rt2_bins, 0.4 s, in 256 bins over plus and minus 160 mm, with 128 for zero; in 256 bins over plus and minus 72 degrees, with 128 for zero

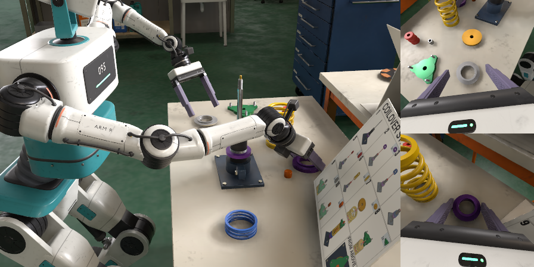R 707 117 20, 46 52 -72, 75 -66 0, 85. L 354 379 53, 49 -37 -79, -60 -80 0, 112. Base. Camera 574 -985 670, -15 87 -46, 99 16 -2

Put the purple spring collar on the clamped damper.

0 121 126 162 128 128 130 106 128 128 128 128 128 128 32 128 128 128
